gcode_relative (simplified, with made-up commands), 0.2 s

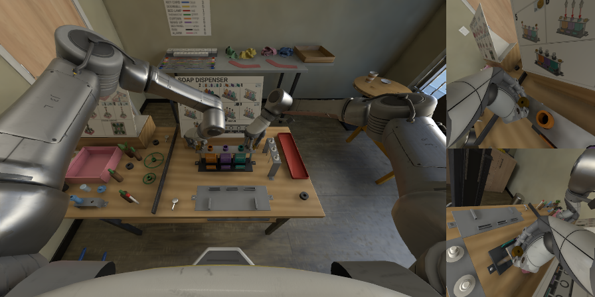R 599 -143 144, -1 0 -100, -52 86 1, 19, tips 15 30 134, 26 66 136, 7 66 135, -11 47 60. L 596 120 144, 0 1 -100, -48 -88 -1, 19, tips 15 -32 134, 26 -68 135, 6 -66 135, -12 -47 60. Base. Head 0 50. Camera 133 0 688, 64 0 -77, 0 -100 0

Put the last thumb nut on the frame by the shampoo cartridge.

T1 G91 G1 X-0.1 Y-1.2 Z-0.1 A-0.4 B-0.3 C6.8 S20.5
T1 M100 (thumb) 0.5 -5.1 1.0
T1 M100 (index) 1.0 3.6 1.0
T1 M100 (middle) 0.0 3.3 0.6
T2 G91 G1 X0.6 Y-0.3 Z0.0 A-0.3 B0.1 C6.9 S19.9
T2 M100 (thumb) 0.5 5.7 1.0
T2 M100 (index) 0.5 -5.2 1.1
T2 M100 (middle) 0.0 -3.1 0.5
